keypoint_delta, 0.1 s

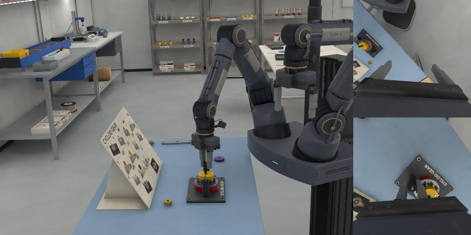R 81 695 1626, 0 100 0, 66 0 -75, 23. L 333 393 1299, 0 100 0, 65 0 -76, 110. Base. Camera 775, -1 29 96, 100 5 0

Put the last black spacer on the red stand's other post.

R501512500502500497496500503 L500500500500500501500500501
